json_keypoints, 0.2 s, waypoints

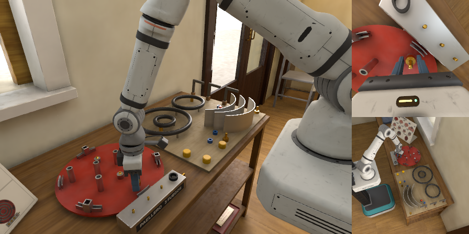R 496 248 45, 0 0 -100, -68 74 0, 34. Base. Camera 96 593 535, 52 -72 -46, -81 -59 0
{"arm": {"points": [496.2, 248.2, 164.7, 514.7, 228.3, 44.7, 478.0, 268.3, 44.7]}, "base": [0.0, 0.0, 0.000]}

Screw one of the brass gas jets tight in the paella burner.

{"arm": {"points": [496.2, 248.0, 164.6, 514.9, 228.3, 44.6, 477.7, 267.9, 44.6]}}
